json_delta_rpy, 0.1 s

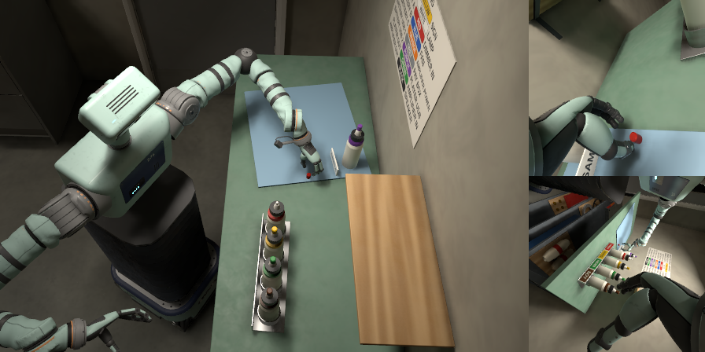R 406 -377 247, 84 9 -53, -10 99 0, 81, tips 13 -10 103, 18 89 104, 3 90 105. L 479 398 61, 1 0 -100, -99 14 -1, 32, tips 13 -17 104, 20 -61 105, 5 -61 105. Base. Camera 791 -420 1306, -29 47 -83, 85 53 0

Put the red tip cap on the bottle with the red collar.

{"left": {"position": {"x": 0.3, "y": -0.7, "z": -0.2}}}
